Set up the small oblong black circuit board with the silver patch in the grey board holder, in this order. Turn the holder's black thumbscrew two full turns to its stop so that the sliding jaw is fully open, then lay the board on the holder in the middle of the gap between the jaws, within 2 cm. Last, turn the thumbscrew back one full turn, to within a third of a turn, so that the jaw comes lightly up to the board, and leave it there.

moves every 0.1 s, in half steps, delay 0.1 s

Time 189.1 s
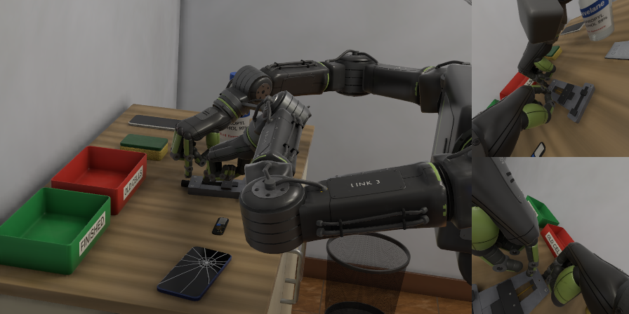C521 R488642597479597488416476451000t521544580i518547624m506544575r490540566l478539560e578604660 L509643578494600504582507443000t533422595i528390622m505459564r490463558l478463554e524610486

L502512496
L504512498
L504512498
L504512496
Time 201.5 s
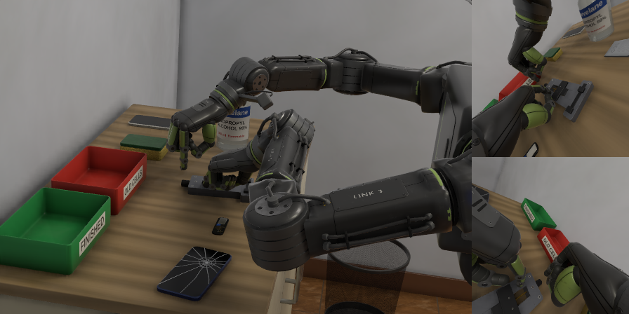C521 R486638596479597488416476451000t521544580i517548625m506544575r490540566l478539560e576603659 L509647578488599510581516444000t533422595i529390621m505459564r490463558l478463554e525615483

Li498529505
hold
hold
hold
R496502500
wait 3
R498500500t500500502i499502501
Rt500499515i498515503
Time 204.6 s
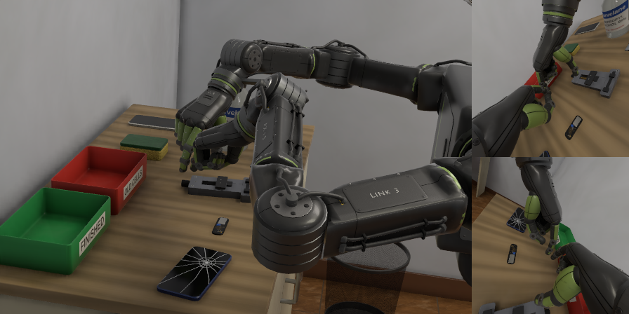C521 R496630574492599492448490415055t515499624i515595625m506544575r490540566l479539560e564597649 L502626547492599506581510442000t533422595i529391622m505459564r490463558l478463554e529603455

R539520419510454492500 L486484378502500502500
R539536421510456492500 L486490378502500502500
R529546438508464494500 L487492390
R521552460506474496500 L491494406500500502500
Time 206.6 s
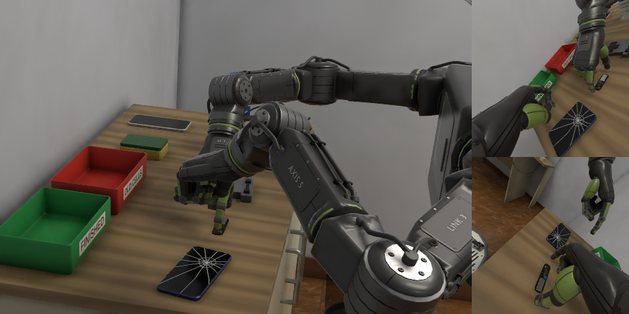C521 R506644555500600500482500402055t515499624i515595625m506544575r490540566l479539560e554604636 L498624511489599508581514442000t533422595i529390621m505459564r490463558l478463554e552601425

R500506500
R502506500
R502506500
R502508500
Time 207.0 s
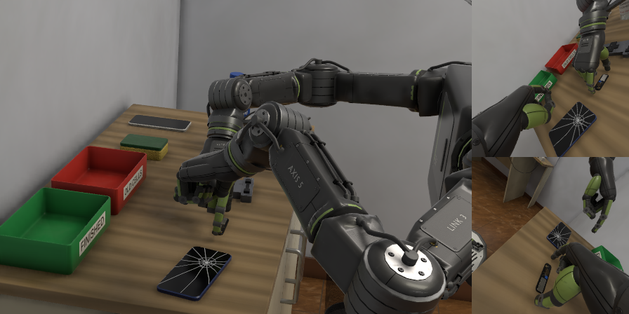C521 R505646555500600500482500402055t515499624i515595625m506544575r490540566l479539560e555605636 L498624511489599508581514442000t533422595i529390621m505459564r490463558l478463554e552601425

R502508502
R502508502
R502508502
R502510500
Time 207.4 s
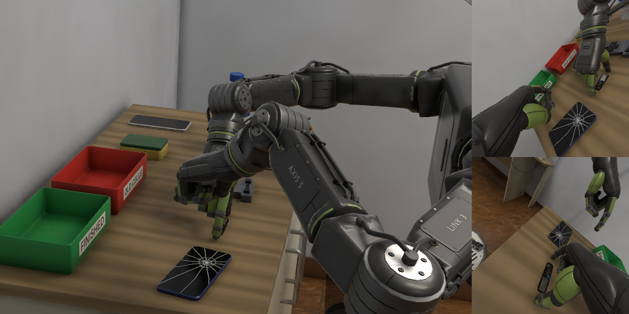C521 R505648555500600500482500402056t515499624i515595625m506544575r490540566l479539560e555606636 L498624511489599508581514442000t533422595i529390621m505459564r490463558l478463554e552601425

R502498502
hold
hold
R502498500
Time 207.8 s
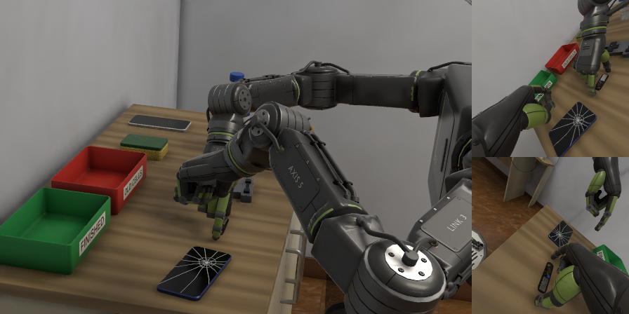C521 R505648555501600500482500402056t515499624i515595625m506544575r490540566l479539560e555606636 L498624511489599508581514442000t533422595i529390621m505459564r490463558l478463554e552601425

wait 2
Rt500505500i500494500
hold
Rt500505500i500494500
Rt500505500i500494500
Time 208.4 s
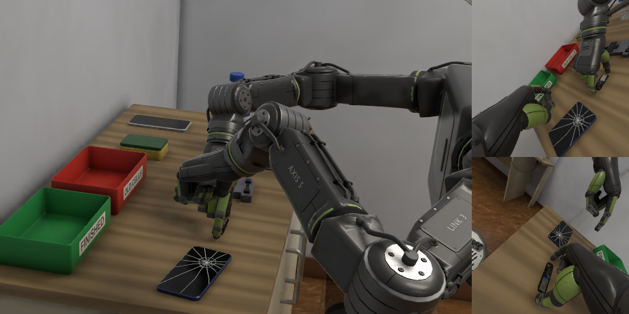C521 R505648555501600500482500402049t515503624i515589625m506544575r490540566l479539560e555606636 L498624511489599508581514442000t533422595i529390621m505459564r490463558l478463554e552601425

Rt500505500i500494500
Rt500505500i500494500
Rt500505500i500494500
Rt500505500i500494500
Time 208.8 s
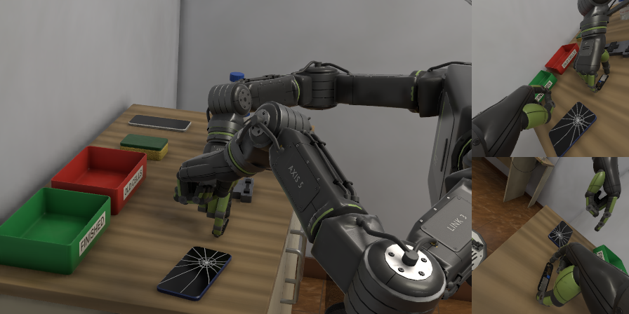C521 R505648555500600500482500402040t515508624i515582625m506544575r490540566l479539560e555606636 L498624511489599508581514442000t533422595i529390621m505459564r490463558l478463554e552601425

Rt500505500i500499500
Rt500504500i500496500m500500499
Rt500507500i500493500m500500497r500500498l500500498
Rr500500497
Rt501508500i501492500m500500497l501500497
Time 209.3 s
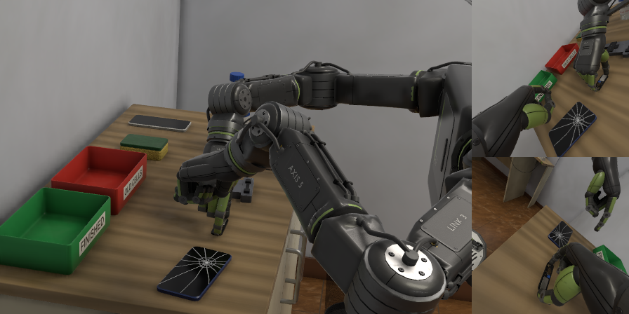C521 R505648555500600499482500402033t515513624i515577625m506544572r490540564l478539558e555606636 L498624511489599508581514442000t533422595i529390621m505459564r490463558l478463554e552601425

Rt501508500i501492499m500500497r500500497
Rt501508500i501492499m500500497r500500497l501501497
Rt501509499i501491498m500500497
Ri501491499m500500497r500500497l500500498
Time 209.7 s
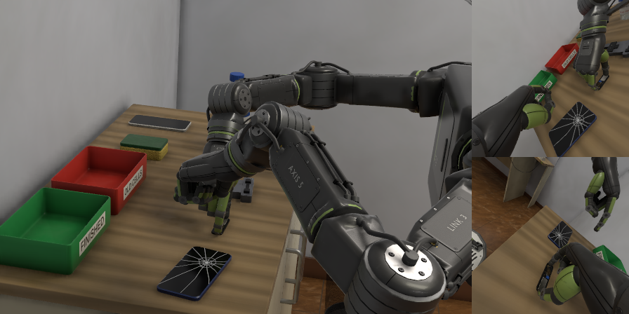C521 R505647555500600500482500402032t515513625i515576625m506544569r490540561l479540555e555606636 L498624511489599508581514442000t533422595i529390621m505459564r490463558l478463554e552601425

R502496502m500500497l500500498
R502486504t500509499m500500497r500501497l500500498
R504472510
R508454530500498502500m500500497l500501498
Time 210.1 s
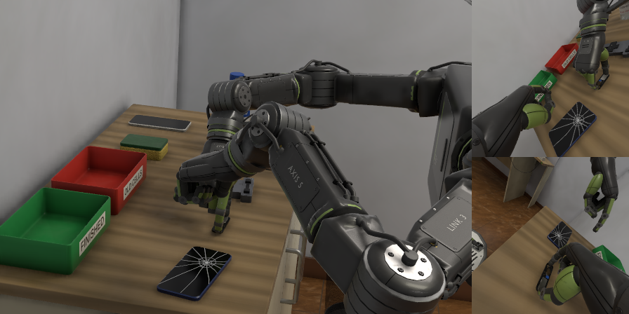C521 R506644556500600500482500402032t515513624i516577625m506544565r490541558l479540553e555605636 L498624511489599508581514442000t533422595i529390621m505459564r490463558l478463554e552601425

R513442552500494502500m500501498r499501498
R517450570500492500500
R517464580500492500500
R519476584500490500500r500502499l500501499e537492544
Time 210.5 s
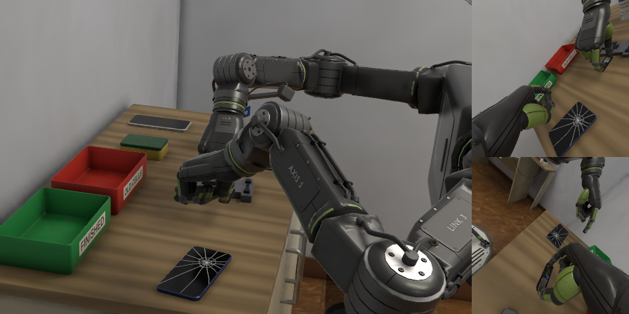C521 R508635570499600500487500401032t515513624i516577625m506545563r490542556l478541551e561601645 L498624511489599508581514442000t533422595i529390621m505459564r490463558l478463554e552601425

R519486586500490500500e537490542
R519498586500490500500
R519508586500490498500
R517518576502492498500
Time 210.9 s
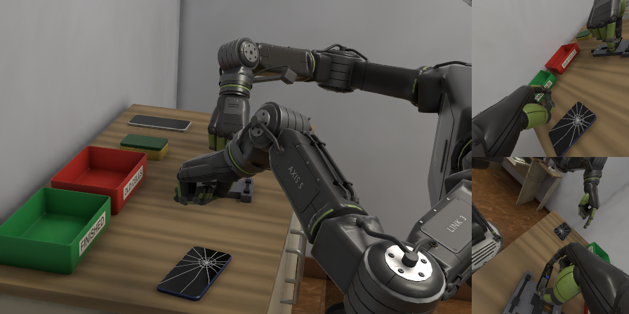C521 R512634588499600499494499400032t515513624i516577625m506545563r490543556l478542550e570601655 L498624511489599508581514442000t533422595i529390621m505459564r490463558l478463554e552601425

R513528560502494500500
R510528536
R504522516
R502510504
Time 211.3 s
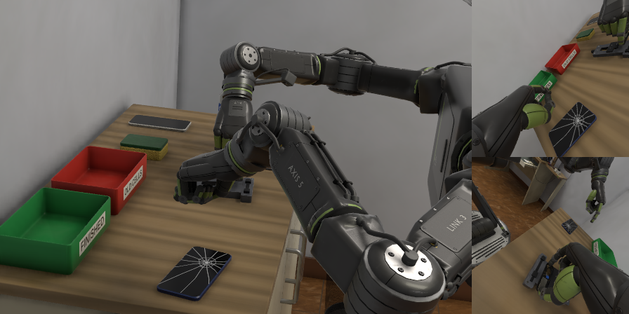C521 R514640597499600500497500400032t515513624i516577625m506545563r490543556l478542550e574604658 L498624511489599508581514442000t533422595i529390621m505459564r490463558l478463554e552601425

hold
hold
R502500500
R502502498500498500500
R502504496500496500500
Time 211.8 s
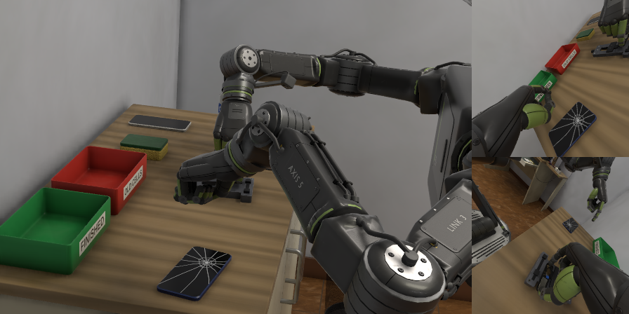C521 R514641598499600500498500400032t515513624i516577625m506545563r490543556l478542550e574604658 L498624511489599508581514442000t533422595i529390621m505459564r490463558l478463554e552601425

R502506494500494500500
R502506494500494498500
R500506494498494498500
R500506494498496500500
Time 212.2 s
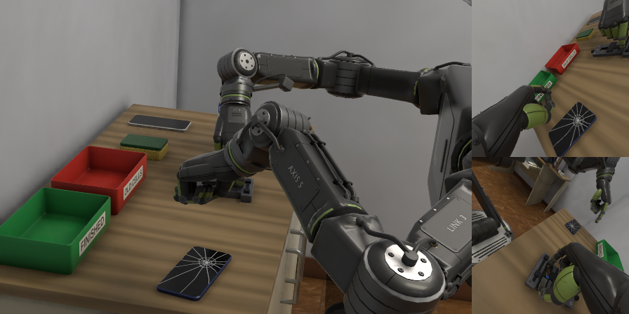C521 R514643596501600499502499400032t515513624i516577625m506545563r490543556l478542550e573605657 L498624511489599508581514442000t533422595i529390621m505459564r490463558l478463554e552601425

R502506496
R502506500
R502498500
hold
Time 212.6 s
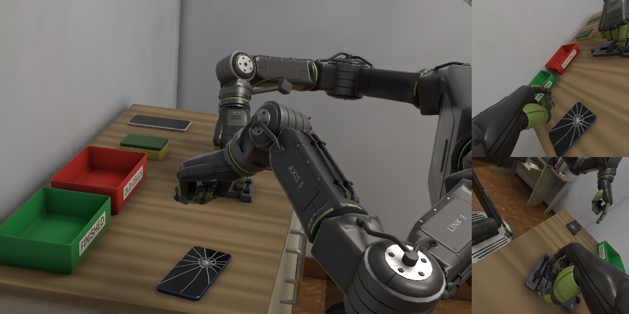C521 R514643596500600499503499400032t515513624i516576625m506545563r490543556l478542550e573606656 L498624511489599508581514442000t533422595i529390621m505459564r490463558l478463554e552601425

hold
hold
hold
hold
hold
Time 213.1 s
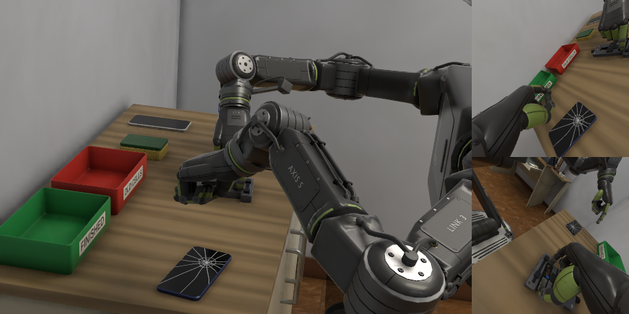C521 R514643596500600499503499400032t515513624i516576625m506545563r490543556l478542550e573606656 L498624511489599508581514442000t533422595i529390621m505459564r490463558l478463554e552601425

R502498502
R502496504
R504496504
hold
R502500502
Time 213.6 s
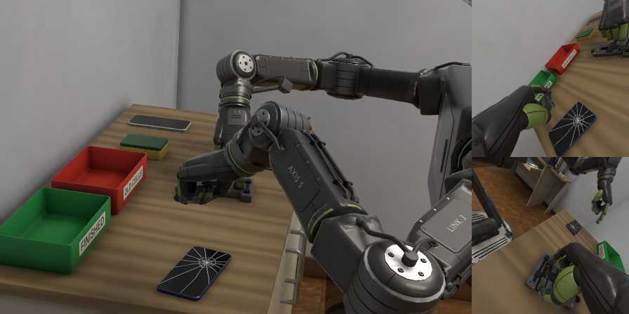C521 R514643596500600499503499400032t515513624i516576625m506545563r490543556l478542550e573605657 L498624511489599508581514442000t533422595i529390621m505459564r490463558l478463554e552601425

R502504500
R502498500
hold
hold
